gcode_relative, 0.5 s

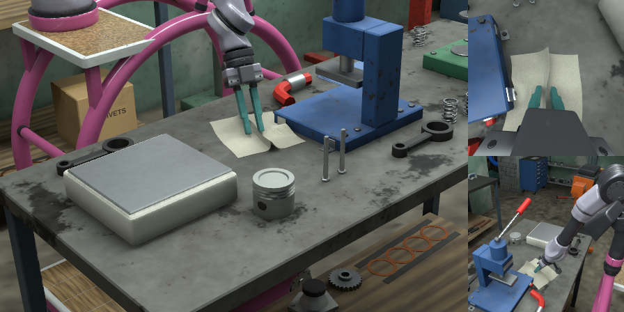R 121 544 16, 16 47 -87, 93 -36 -3, 18. Camera 1138 1729 756, -56 -69 -46, -77 64 -3

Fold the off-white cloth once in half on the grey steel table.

G91 G1 X13.0 Y-5.9 Z-0.3 A0.3 B-0.1 C0.0 S61.8
